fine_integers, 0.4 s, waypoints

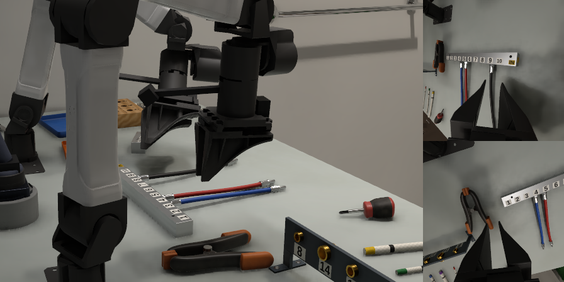R 268 -199 919, -5 3 -100, 5 100 2, 21. L 274 116 872, -25 -55 -80, 1 82 -57, 30. Camera -97 -1124 1278, 36 88 -30, 93 -37 2
26807,-19912,91885,-754,-30886,-369,2092,27436,11557,87247,-1188,-27649,8660,3029

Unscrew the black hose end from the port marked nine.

26671,-20781,91973,-1037,-31147,10,2101,26806,9333,85124,-1343,-26749,10011,3029
